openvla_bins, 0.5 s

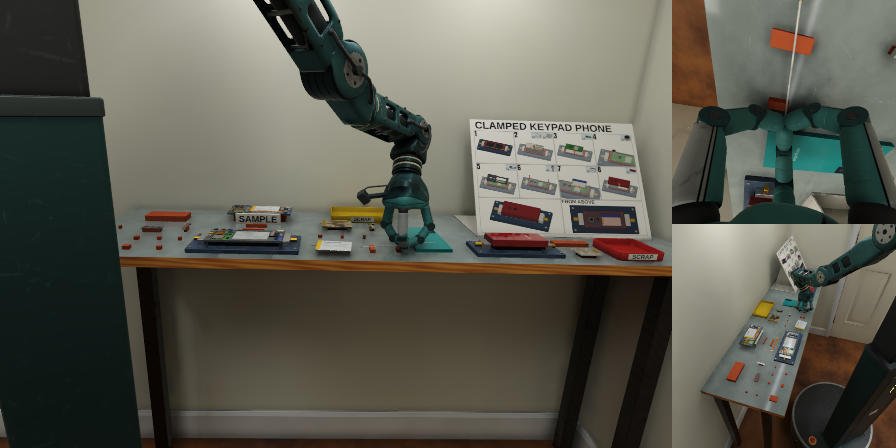R 149 50 897, 5 95 29, 29 -30 91, 1, tips 0 -9 136, 9 5 137, -7 4 137. Base. Camera 296, 3 -96 -28

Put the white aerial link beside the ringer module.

128 128 128 127 128 126 22 128 123 128 131 130 128 123 132 128 128 128 128
